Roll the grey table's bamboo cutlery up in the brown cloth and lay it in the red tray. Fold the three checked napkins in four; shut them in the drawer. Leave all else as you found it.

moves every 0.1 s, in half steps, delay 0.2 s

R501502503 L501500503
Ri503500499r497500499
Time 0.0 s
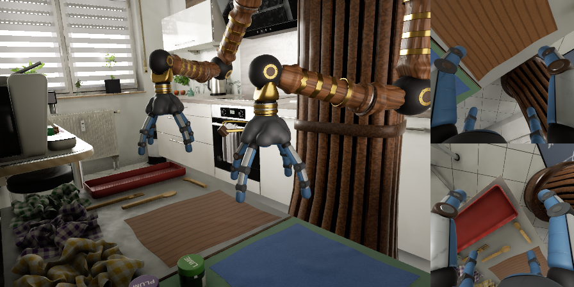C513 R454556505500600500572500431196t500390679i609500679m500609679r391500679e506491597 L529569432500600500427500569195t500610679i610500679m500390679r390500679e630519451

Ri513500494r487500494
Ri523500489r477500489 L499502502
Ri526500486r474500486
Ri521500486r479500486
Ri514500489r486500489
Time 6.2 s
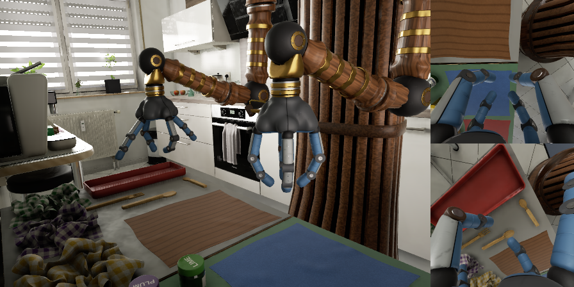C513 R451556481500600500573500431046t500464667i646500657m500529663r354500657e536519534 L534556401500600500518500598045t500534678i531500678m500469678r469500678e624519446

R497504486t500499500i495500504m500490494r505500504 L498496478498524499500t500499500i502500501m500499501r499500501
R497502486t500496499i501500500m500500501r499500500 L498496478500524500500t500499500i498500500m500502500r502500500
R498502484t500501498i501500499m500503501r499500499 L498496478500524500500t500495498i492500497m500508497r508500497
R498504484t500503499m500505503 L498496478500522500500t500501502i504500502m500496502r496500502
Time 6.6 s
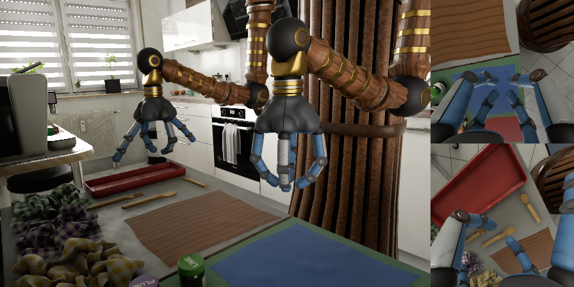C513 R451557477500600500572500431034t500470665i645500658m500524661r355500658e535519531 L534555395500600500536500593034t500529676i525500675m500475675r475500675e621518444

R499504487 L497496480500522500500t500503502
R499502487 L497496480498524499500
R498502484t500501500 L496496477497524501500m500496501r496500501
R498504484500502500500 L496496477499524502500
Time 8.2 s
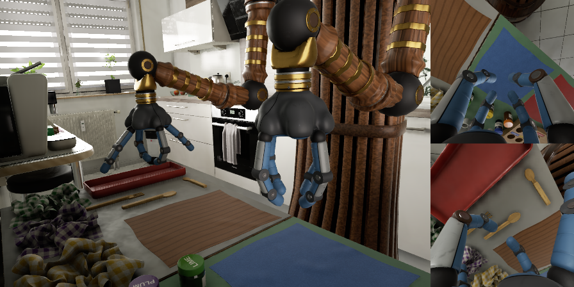C513 R448561462500600500567500426034t500473663i646500657m500526663r354500657e532518519 L530552373500600500590500544044t500532679i531500679m500468679r468500679e609516434

R499512487499504502500 L493498480498522499500
R499512487 L491498479500524500500
R497512486500504500500 L492498477500524500500
R496514488500504500500 L492498477500524500500
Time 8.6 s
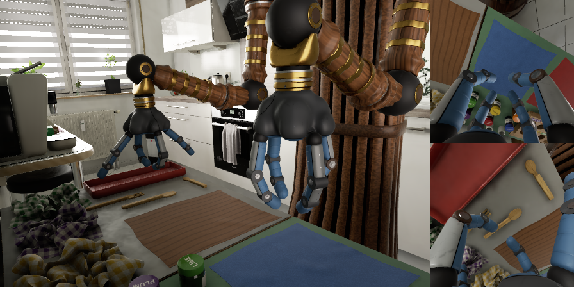C513 R448563458500600500565500424034t500473663i646500657m500526663r354500657e532517518 L529552367500600500596500527044t500532679i531500679m500468679r468500679e606515431

R498514488500504500500 L492498477500524500500
R498514488500504500500 L492498477497522501500
R498514488498504499500 L491500479497522501500
R498514488498504499500 L490498481500522500500
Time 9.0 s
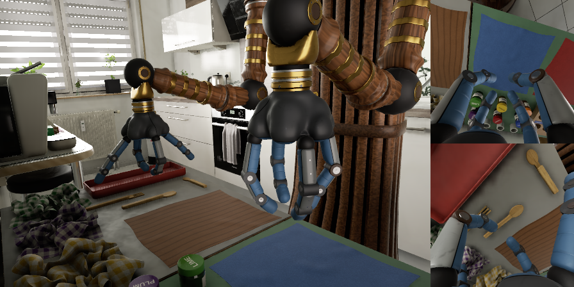C513 R448566454500600500563500422034t500473663i646500657m500526663r354500657e531517515 L527551361500600501600500508044t500532679i531500679m500468679r468500679e603513427

R498512488 L490498483500520500500
R499510491499502502500 L493500486500516500500
R500508496 L496500490498512499500
R500506500500502500500 L498500495497508501500
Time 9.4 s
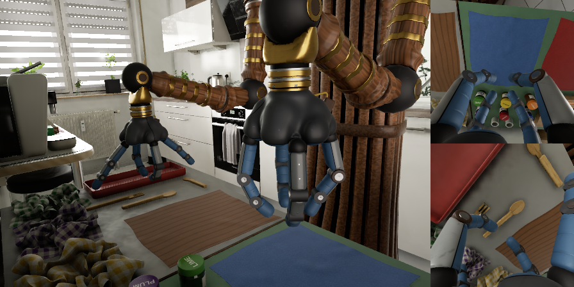C513 R447569451501600500561500421034t500473663i646500657m500526663r354500657e531517513 L525551356500600501600500491044t500532679i531500679m500468679r468500679e600512423

hold
L499500504500500500500
hold
hold
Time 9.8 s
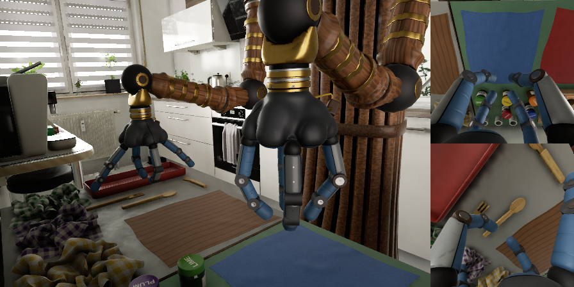C513 R447570450500600500560500420034t500473663i646500657m500526663r354500657e531516512 L524551354500600500599500485044t500532679i531500679m500468679r468500679e600511422

L501500503
hold
R500502504 L502498505
R500502506
L500500504
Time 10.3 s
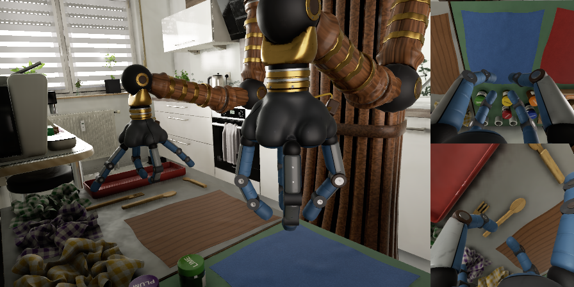C513 R447570450500600500560500420034t500473663i646500657m500526663r354500657e531517512 L524551354500600500599500485044t500532679i531500679m500468679r468500679e600511422

R501502503
hold
R501502503t500502500m500498500
R500506504t500501500i500500501m500497499r500500501
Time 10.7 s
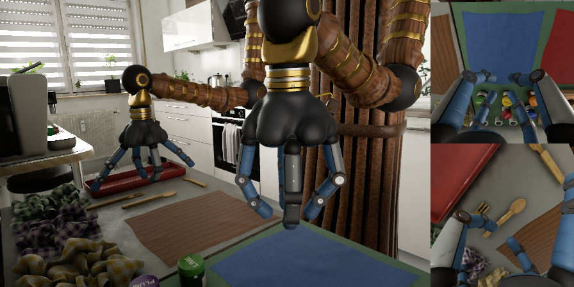C513 R447570450500600500560500420034t500473663i646500657m500526663r354500657e531517513 L524551355500600500599500485044t500532679i531500679m500468679r468500679e600511422

R500512504t500505497i496500504m500491495r504500504
R501520503t500500501i500500501m500499500r500500501
R501526503t500504498i497500502m500494497r503500502
R501532503t500500502i502500498m500502503r498500498
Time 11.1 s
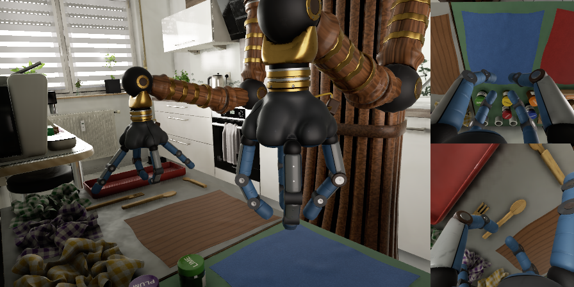C513 R447572450500600500560500420025t500477661i644500659m500521660r356500659e531517513 L524551355500600500599500485044t500532679i531500679m500468679r468500679e600511422

R501536503t500501499i501500499m500498499r499500499
R501532503t500499501i505500496m500503502r495500496
R501528503i505500496r495500496
R501522503i503500497r497500497
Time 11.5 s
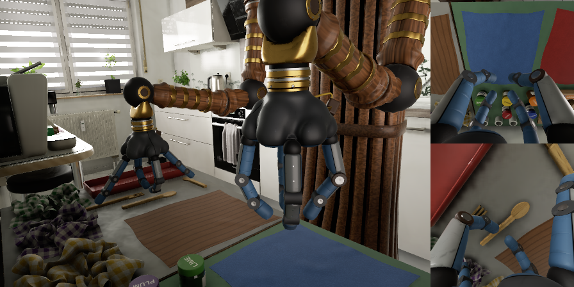C513 R447580450500600500560500420024t500477662i643500660m500521661r357500660e531517514 L524551355500600500599500485044t500532679i531500679m500468679r468500679e600511422

R501516503t500500501
R501510503i502500498r498500498
hold
hold
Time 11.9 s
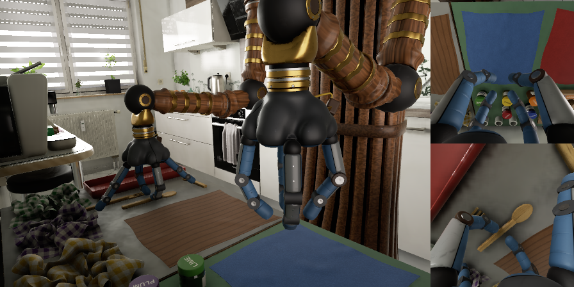C513 R447583450500600500560500420026t500477663i643500660m500523662r357500660e531517514 L524551355500600500599500485044t500532679i531500679m500468679r468500679e600511422

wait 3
R499504504
hold
R501504503
R501504503
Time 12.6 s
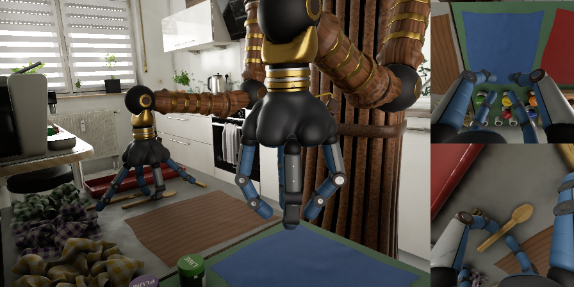C513 R447584451500600500560500420026t500477663i644500659m500523662r356500659e531517515 L524551355500600500599500485044t500532679i531500679m500468679r468500679e600511422

R501504503
R501504503
R501504503
hold
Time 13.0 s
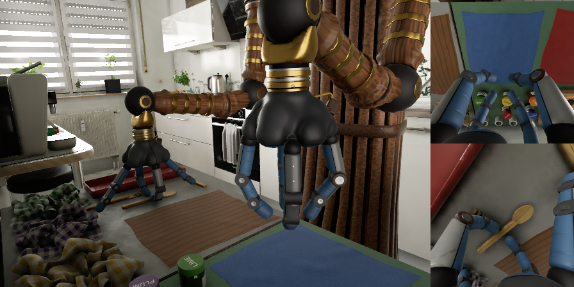C513 R447584450500600500560500420026t500477663i644500659m500523662r356500659e531517515 L524551355500600500599500485044t500532679i531500679m500468679r468500679e600511422

hold
R499502502
hold
R501504503
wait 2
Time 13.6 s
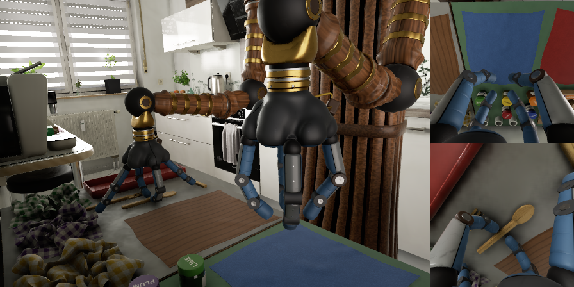C513 R447584450500600500560500420026t500477663i644500659m500523662r356500659e531517515 L524551355500600500599500485044t500532679i531500679m500468679r468500679e600511422

R501502503
R499504504
R499504504
R501504503
hold
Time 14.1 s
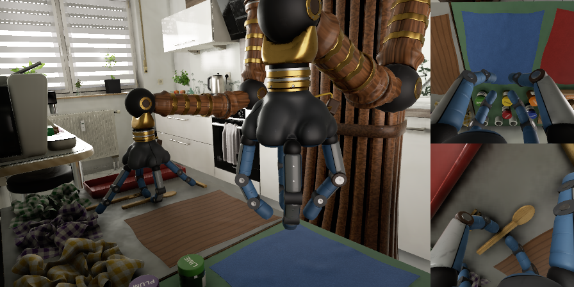C513 R447585450500600500560500420026t500477663i644500659m500523662r356500659e531517515 L524551355500600500599500485044t500532679i531500679m500468679r468500679e600511422

R501504503
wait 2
R501504503
hold
R501504503
hold
